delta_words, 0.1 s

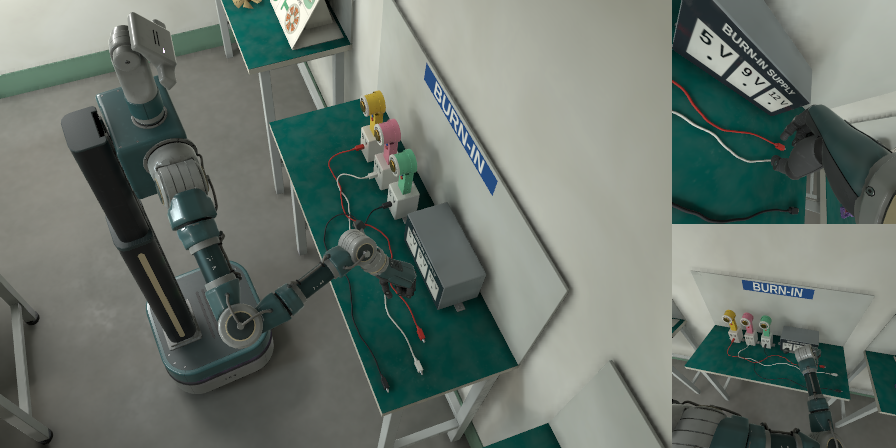R 153 1494 740, 4 96 -27, 99 0 13, 16, tips 15 25 124, 15 69 125, 6 43 75, -10 40 67, -22 39 59. Base. Camera 2396, 0 84 54, 100 0 0

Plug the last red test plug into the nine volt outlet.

R right 12 down 9 near 23 tipnear 8 ccw 5 tipright 4t500500500i500500500m500500499r500500500l500500500 B500500500
